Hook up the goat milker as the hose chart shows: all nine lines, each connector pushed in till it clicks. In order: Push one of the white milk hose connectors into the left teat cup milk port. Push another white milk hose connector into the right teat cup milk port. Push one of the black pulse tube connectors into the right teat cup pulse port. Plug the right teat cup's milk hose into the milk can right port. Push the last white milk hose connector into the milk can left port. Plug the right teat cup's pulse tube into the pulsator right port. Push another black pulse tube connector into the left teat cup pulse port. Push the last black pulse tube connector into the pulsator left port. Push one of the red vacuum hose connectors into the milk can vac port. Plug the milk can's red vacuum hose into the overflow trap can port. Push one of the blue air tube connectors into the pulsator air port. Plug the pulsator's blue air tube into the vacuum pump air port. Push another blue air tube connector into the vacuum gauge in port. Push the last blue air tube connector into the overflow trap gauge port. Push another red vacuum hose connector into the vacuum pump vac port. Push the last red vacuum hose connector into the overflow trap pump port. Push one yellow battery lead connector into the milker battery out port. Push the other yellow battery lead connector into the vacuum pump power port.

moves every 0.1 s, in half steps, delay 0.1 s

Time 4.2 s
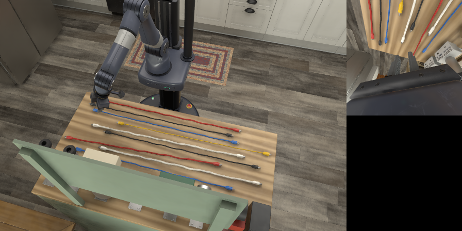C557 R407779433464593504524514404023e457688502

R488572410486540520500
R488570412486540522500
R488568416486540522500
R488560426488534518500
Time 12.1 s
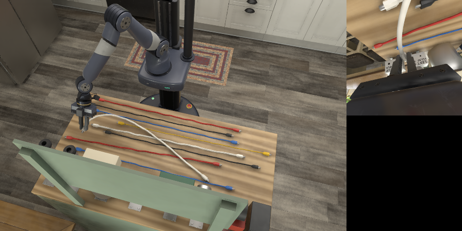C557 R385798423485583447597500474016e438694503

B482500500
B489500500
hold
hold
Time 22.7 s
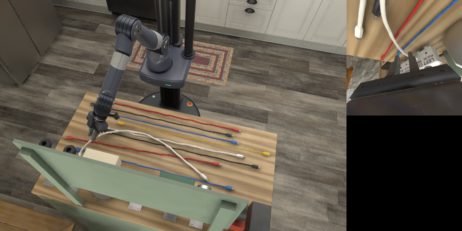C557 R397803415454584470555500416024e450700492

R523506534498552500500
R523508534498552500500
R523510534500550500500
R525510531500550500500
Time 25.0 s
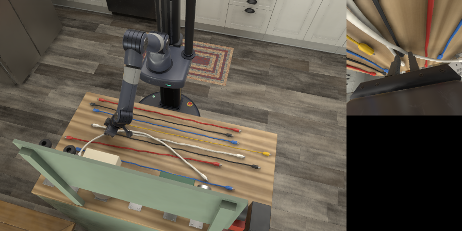C557 R409818431447583514475500403024e456709480

R500528500
hold
hold
hold
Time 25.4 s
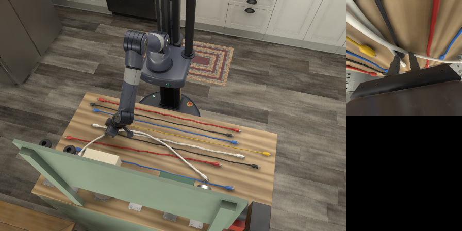C557 R410820431447583515475501403025e456710479

hold
R498498500
R500482502
R500464504
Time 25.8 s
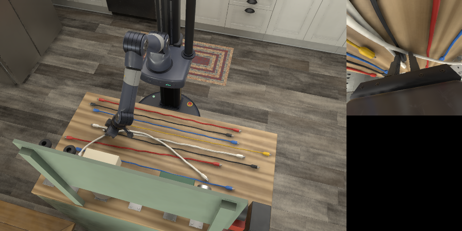C557 R410820431447584514475501403025e456709481

R500454504
R500466504
R498478504
R498486502
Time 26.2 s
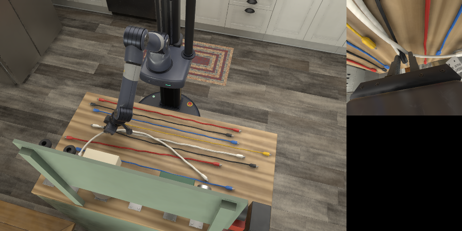C557 R410812431447584514475500403024e457705484

hold
hold
hold
hold
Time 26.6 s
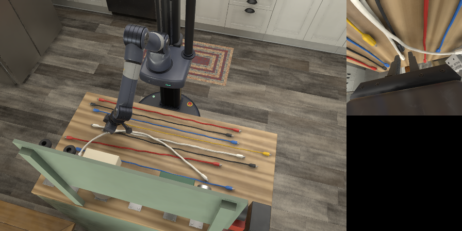C557 R409811431447584514475500403024e457705484

hold
R490488508
R474478517500498500500
R453484529500496500500
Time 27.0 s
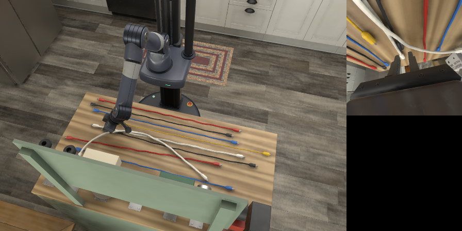C557 R407809433447584513475500403024e456703486

R439496537
R439506537500498500500
R449512531500496500500
R464512523
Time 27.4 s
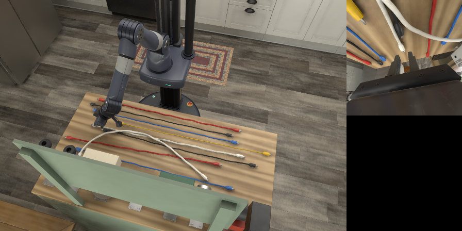C557 R394810440447584512478500402024e450702490

R478508514
hold
R496500504
hold
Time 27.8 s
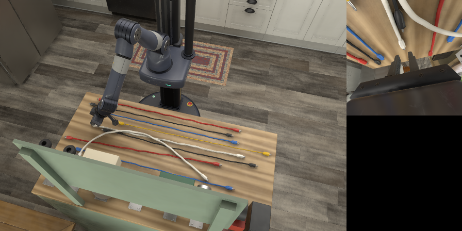C557 R391811442447584512478500402024e448702490

hold
hold
R502516502
R502532500500502502500
R500540500
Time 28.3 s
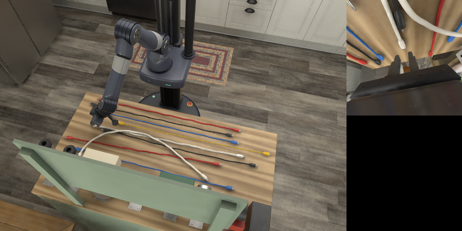C557 R391814442447584512478500402024e447704488

R500540500
R500530502
R500518502
R500510502
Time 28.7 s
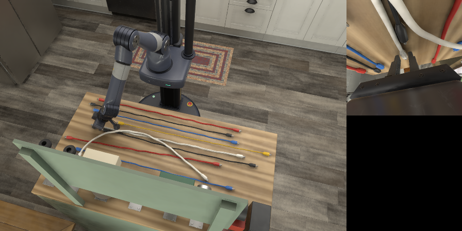C557 R391821442446583513477500403024e446708485

hold
hold
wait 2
R500500500500500500476
hold
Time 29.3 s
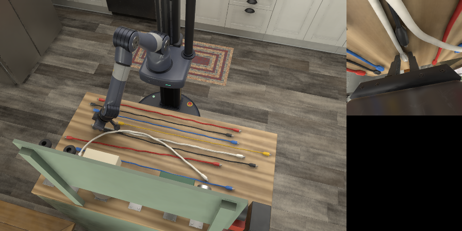C557 R391822442446583512477500403023e446708485

hold
hold
R500488502
R498466502500498500500
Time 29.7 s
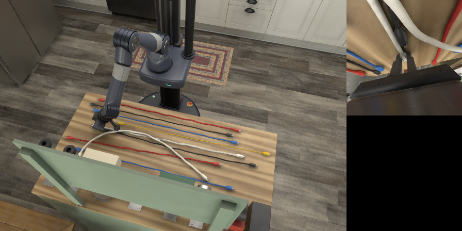C557 R391822441446583512477500403016e446708485

R492444498500488500500
R488436496500472500500
R484438494500460500500
R478444490500454500500
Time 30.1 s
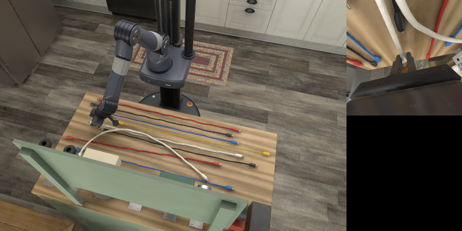C557 R389810440445583504492500400016e448700493

R472454487500452498500
R466462483500452498500
R458468479500452500500
R455478477500454500500
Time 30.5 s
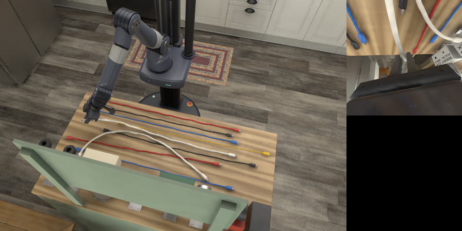C557 R382801436447584484528500404016e446695501

R453486475500452498500
R453494475500452498500
R451496473500450500500
R451498473500450500500
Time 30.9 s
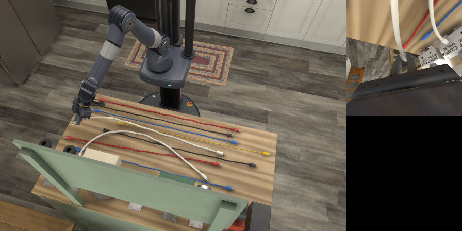C557 R372798431457584467560500420016e438698503

R453498473500452500500
R453498473498452500500
R455498469498450500500
R459498463498450500500
